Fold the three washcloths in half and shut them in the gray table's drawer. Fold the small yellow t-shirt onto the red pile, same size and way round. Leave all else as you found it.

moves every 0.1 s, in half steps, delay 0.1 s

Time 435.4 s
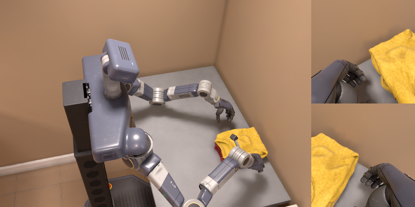C547 R607815446495598517596500528056t515512625i521582625m504582625r487583622l472584610e532776371 L590815517504598482402500481042t515482625i521424625m504424626r487424622l473422610e504807552

R469430494488488495500m500501500e505450488 L470428490511514501500t500504500i500496500m500496500r500496500l500497500
R464430498489488497500t500498500m500501500r500502500e504456491 L468430488511514501500t500501500i500499500m500499500r500499500l500499500
R461430503491488496500i500501500e502456491 L467430486511512501500t500505500i500495500m500495500r500495500l500495500
R463430502491488496500i500502500m500502500l500501500 L467430484511512501500t500501500i500499500m500499500r500499500l500499500
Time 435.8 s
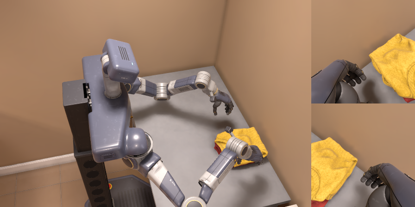C547 R601800445497600508593500537058t515510625i521583625m504583625r487584622l473586610e532766368 L583799515502600491400501491048t515484625i521422625m504421626r487421622l473419610e510799554

R463432502489486497500 L467432484513512501500t500506500i500494500m500494500r500494500l500495500
R463432502489486497500i500501500m500501500 L467432486513512503500r500496500
R473452501493492498500 L476452490507510502500
R488480501 L488480495
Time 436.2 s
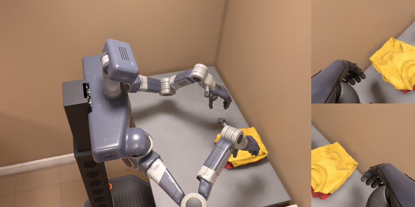C547 R593785445500600500589500546060t515510625i521584625m504584625r487584622l473587610e532758367 L577785512500600500400500500058t515490625i521416625m504416626r487416622l473414610e516790553

R496496501 L496496501500500500500
hold
hold
hold
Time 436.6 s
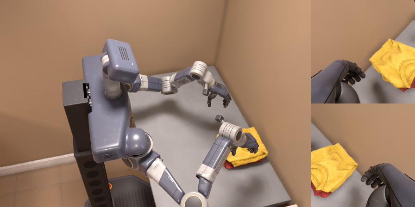C547 R593784445500600500589500546060t515510625i521584625m504584625r487584622l473587610e532758367 L576784512500600500400500501060t515490625i521416625m504415626r487415622l473413610e517790553

R513524503504506501500 L514524506494494500500i500501500m500501500r500501500
R529550506511512503500e504530505 L532550512487488497500t500499500l500501500
R536560509514516504500 L539562514485484498500t501494499i500503500m500502499
R536558509514516504500 L537560514485484498500t500498500i500502500m500502500r500502500l500502500
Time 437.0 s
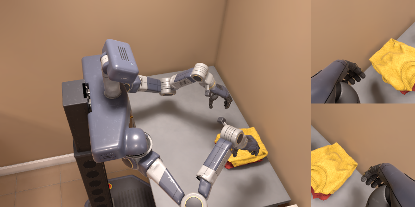C547 R597791445498600506591499541060t515510625i521584625m504584625r487584622l473587610e533763368 L581791513501600494400501495059t515490625i521416625m504416626r487416622l473414610e513796553

R533556507514516504500 L535558513487484497500t500494500i500504500m500502500e477532498
R531556506514516504500 L535558513486484496500t500500501i500501500m501500500r500502500l500502500e477528498
R531556506513516503500 L537558513484484496500t500501500m500501500
R533558507513514503500 L537558513485484498500t500501500i500501500r500502500
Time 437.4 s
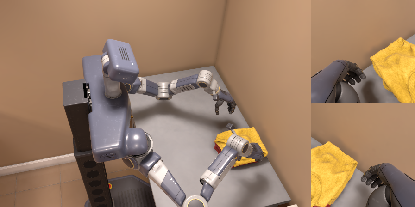C547 R605804447495599516596500529060t515510625i521584625m504584625r487584622l473587610e534772371 L590804516504599483401501483052t515486625i521419625m504418625r487418622l473416610e508803552

R533558507514514504500 L536558511487484497500i500501500m500502500r500501500
R531558508514516504500 L534556511487486497500
R521550509511512501500e502528516 L524548504491490496500m500501500
R510540512 L513540496495494497500
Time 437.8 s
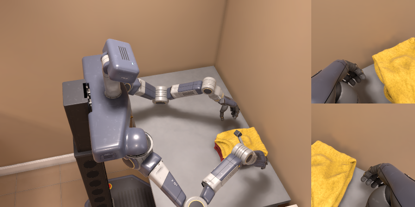C547 R612817449494596527598501518060t515510625i521584625m504584625r487585622l473587610e534780375 L598817518507596474404499472052t515487625i521420625m504419625r487419622l473417610e505807549

R503536512502502499500 L509538493498496499500
R503538512502504499500 L510536493498498499500
R504538513504504499500 L510538493498498499500
R504534513 L510534493497496497500
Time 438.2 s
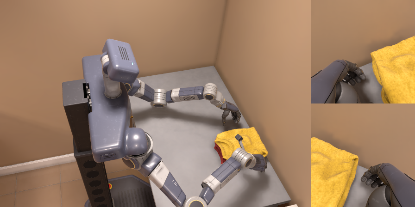C547 R614826452495596529599500516060t515510625i521584625m504584625r487585622l473587610e534785378 L601825516509596472405500470052t515487625i521420625m504420625r487419622l473417610e503810547

R502520514502502499500 L506522490
R497506513 L501508489
R494500514 L501498487500500500500
R494498514e508492506 L501496489
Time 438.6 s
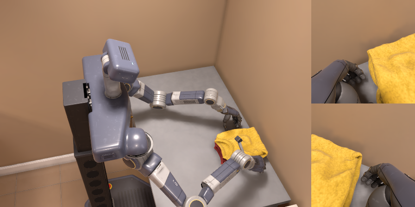C547 R614830455496595531599500515060t515510625i521584625m504584625r487585622l473587610e534787380 L603830513510595471405500468052t515487625i521420625m504420625r487419622l473417610e503810545

R496498514 L501498489
R496496514 L501498487
R493498512 L499498488
R493498512 L499498490
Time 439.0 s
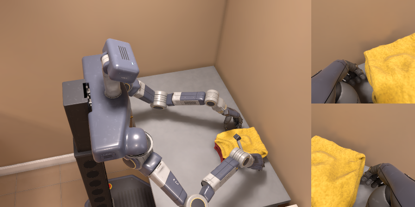C547 R614830458496595531599500515060t515510625i521584625m504584625r487585622l473587610e535786380 L603829511510595471405500468052t515487625i521420625m504420625r487419622l473417610e504810544

R494498514 L501500489
R494496516 L501500489
R496496514 L501498487
R496498514 L501498487
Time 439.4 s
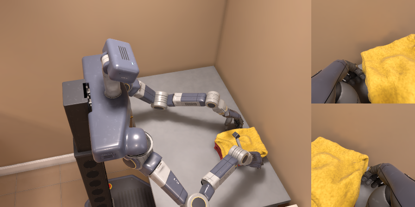C547 R613830461496595531599500515060t515510625i521584625m504584625r487585622l473587610e536786382 L604830508510595471405500468052t515487625i521420625m504420625r487419622l473417610e505809543

R494498514 L501498489
R494498514 L499498490
Rt501499499 L498498494
hold
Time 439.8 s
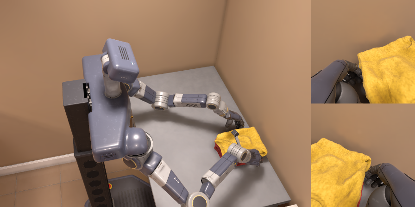C547 R612829463496595531599500515060t515510625i521584625m504584625r487585622l473587610e537787383 L604830506510595471405500468052t515487625i521420625m504420625r487419622l473417610e506809542

L498498501
hold
hold
hold
hold
Rt501500501
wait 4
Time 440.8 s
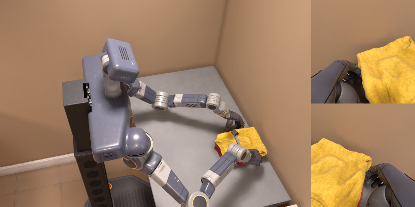C547 R612829463496595531599500515060t515509625i521584625m504584625r487585622l473587610e537787383 L605829506510595471405500468052t515487625i521420625m504420625r487419622l473417610e506809542

hold
R500498492 L496498509
R502498485i500500501 L494498516
R503498481 L493498521
R503498481t499500500i500499500 L493498521e496500516
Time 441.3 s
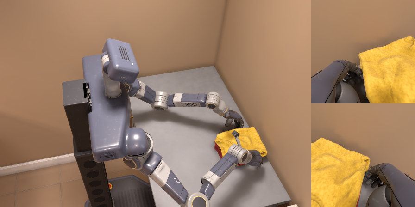C547 R613829460496595531599500515061t516509625i521585626m504584625r487585622l473587610e536787382 L604829508510595471405500468052t515487625i521420625m504420625r487419622l473417610e505809543

R503498481i500501500r500498500l500498500 L493498521
R503498481t500506500i500499500m500498500r500496500l500495500 L493498519
R503498481t500500499i500500499m501500500r500501500l500500499e498492492 L493500519
R501498481t500499500 L493498519
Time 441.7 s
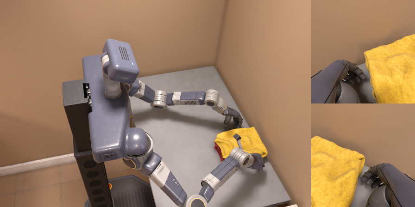C547 R614829456496595531599500515057t515512625i521584626m504583625r487582622l473583610e535786380 L603829512510595471405500468052t515487625i521420625m504420625r487419622l473417610e504810546

R498490480m500501500 L489490522
R497482480498498501500i500501500 L487482520500502500500
R492466479491492498500 L482466516507508502500
R485450477485486498500 L475450515516514504500
